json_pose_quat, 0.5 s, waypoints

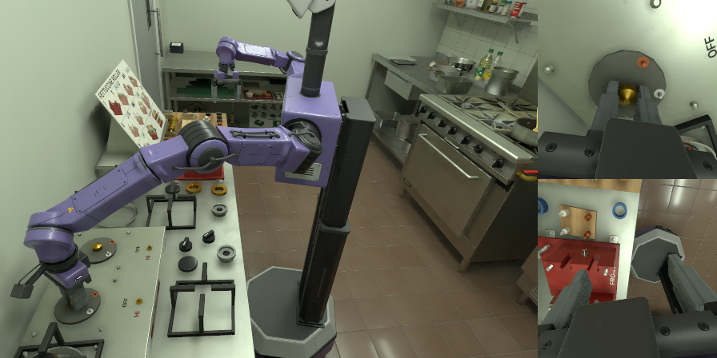R 386 -349 248, 0 0 -100, -87 -50 0, 94. L 545 596 85, 0 0 -100, -90 44 0, 23. Base. Camera 122 1042 771, 2 -84 -55, -99 -9 9
{"right": {"position": [0.386, -0.349, 0.248], "rotation": [0.002, -0.866, 0.500, 0.000], "gripper": 0.094}, "left": {"position": [0.545, 0.596, 0.085], "rotation": [0.001, -0.529, 0.849, 0.001], "gripper": 0.023}, "base": [0.000, 0.000, 0.000]}

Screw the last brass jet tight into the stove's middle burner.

{"right": {"position": [0.386, -0.350, 0.247]}, "left": {"position": [0.545, 0.595, 0.086], "rotation": [0.000, -0.493, 0.870, -0.003], "gripper": 0.000}}
